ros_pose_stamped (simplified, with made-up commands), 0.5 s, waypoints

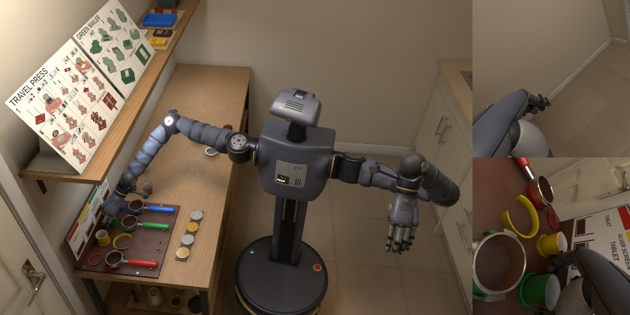R 309 -776 58, -1 -47 -88, 100 -1 0, 61, tips 15 9 124, 24 84 125, 7 85 125, -10 41 59, -22 40 54. L 420 351 485, 0 0 -100, -100 0 0, 96, tips 15 12 123, 21 -106 124, 4 -106 125, -13 -107 122, -28 -104 102. Base. Camera 1251 115 1440, -72 -22 -66, -28 96 -1
right_pose: {position: {x: 0.3094, y: -0.7764, z: 0.0582}, orientation: {x: 0.690, y: 0.681, z: -0.174, w: 0.171}}
right_gripper: {position: 0.0609}
right_thumb: {thumb_x: 0.0151, thumb_y: 0.0086, thumb_z: 0.1242}
right_index: {index_x: 0.0241, index_y: 0.0841, index_z: 0.1254}
right_middle: {middle_x: 0.0067, middle_y: 0.0847, middle_z: 0.1255}
right_ring: {ring_x: -0.0102, ring_y: 0.0407, ring_z: 0.0592}
right_little: {little_x: -0.0221, little_y: 0.0404, little_z: 0.0544}
left_pose: {position: {x: 0.4203, y: 0.3509, z: 0.4849}, orientation: {x: 0.707, y: -0.707, z: 0.000, w: 0.000}}
left_gripper: {position: 0.0960}
left_thumb: {thumb_x: 0.0151, thumb_y: 0.0120, thumb_z: 0.1231}
left_index: {index_x: 0.0211, index_y: -0.1057, index_z: 0.1242}
left_middle: {middle_x: 0.0040, middle_y: -0.1062, middle_z: 0.1253}
left_ring: {ring_x: -0.0125, ring_y: -0.1069, ring_z: 0.1215}
left_little: {little_x: -0.0281, little_y: -0.1044, little_z: 0.1022}
base: {forward: 0.0000, left: 0.0000, turn_left: 0.000}

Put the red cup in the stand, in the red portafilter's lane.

right_pose: {position: {x: 0.3095, y: -0.7766, z: 0.0647}, orientation: {x: 0.690, y: 0.681, z: -0.174, w: 0.171}}
right_gripper: {position: 0.0619}
right_thumb: {thumb_x: 0.0149, thumb_y: 0.0083, thumb_z: 0.1242}
right_index: {index_x: 0.0241, index_y: 0.0844, index_z: 0.1253}
right_middle: {middle_x: 0.0066, middle_y: 0.0851, middle_z: 0.1255}
right_ring: {ring_x: -0.0101, ring_y: 0.0400, ring_z: 0.0647}
right_little: {little_x: -0.0209, little_y: 0.0386, little_z: 0.0593}
